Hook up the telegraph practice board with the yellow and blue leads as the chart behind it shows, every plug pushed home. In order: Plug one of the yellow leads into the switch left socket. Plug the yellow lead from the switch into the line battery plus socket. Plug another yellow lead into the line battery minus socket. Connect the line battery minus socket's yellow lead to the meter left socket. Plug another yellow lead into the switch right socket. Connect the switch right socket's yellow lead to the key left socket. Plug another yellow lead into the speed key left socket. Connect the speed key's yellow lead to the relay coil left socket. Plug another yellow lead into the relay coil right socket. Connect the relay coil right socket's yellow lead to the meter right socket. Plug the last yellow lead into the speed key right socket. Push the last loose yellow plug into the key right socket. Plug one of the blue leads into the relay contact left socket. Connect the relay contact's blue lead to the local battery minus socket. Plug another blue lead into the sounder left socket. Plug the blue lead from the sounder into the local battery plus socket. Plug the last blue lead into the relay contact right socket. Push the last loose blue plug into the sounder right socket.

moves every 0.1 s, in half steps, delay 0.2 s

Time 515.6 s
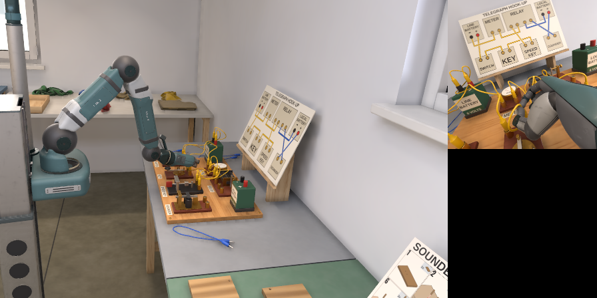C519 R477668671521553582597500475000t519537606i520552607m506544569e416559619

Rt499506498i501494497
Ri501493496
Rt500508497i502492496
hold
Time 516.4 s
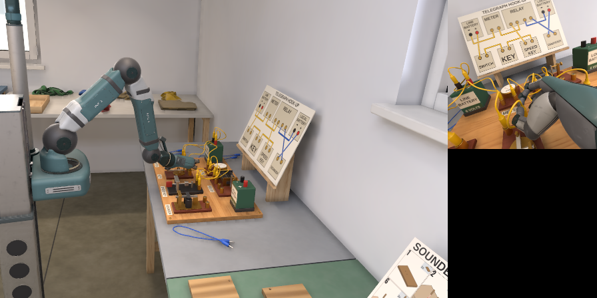C519 R476671671521553582597500475000t520537606i524552608m507544570e417561620

hold
R497516499t499510496i499489493m500500499
R497520499
Rt499511495i501488492m500500499
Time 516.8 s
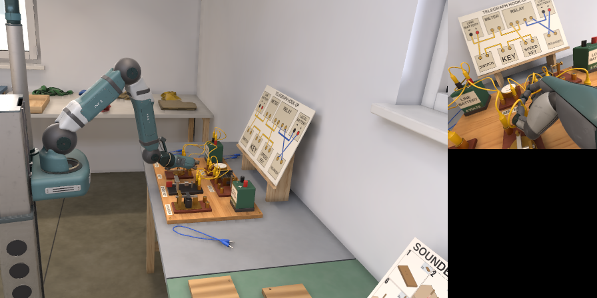C519 R476671672521553582597500476000t520539605i521552608m507544569e418561620

R495520496499500503500
Rt499512494i502489493m500500499
hold
Rt499513493i502488492
R494516497
R494512497t499514492i502487491m500500499
R495508496
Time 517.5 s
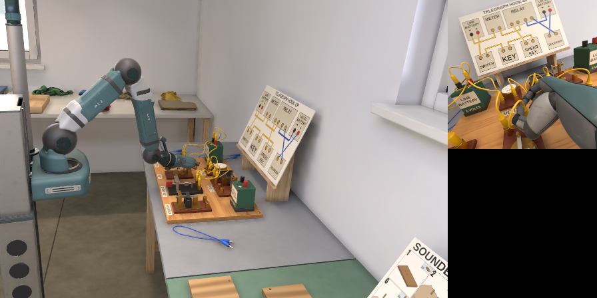C519 R477671672521553582597499476000t521538605i520551607m507544567e418562621

R495502496t499515492i502486491
hold
R495502496t500517490i503485489m500500499
hold
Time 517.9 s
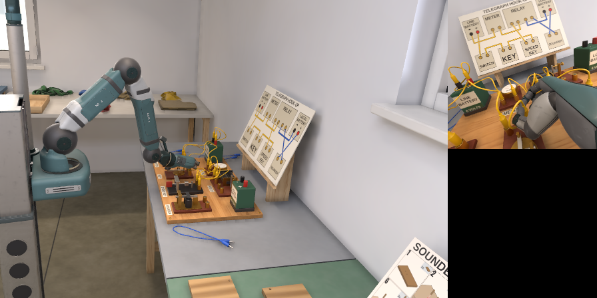C519 R477671672521553582597500476000t520539605i520550607m507544567e417561620

Rt501518488i503484487
R501498497500500500500t501519487i504484487
hold
R498500496t501520487i504483486m500500499
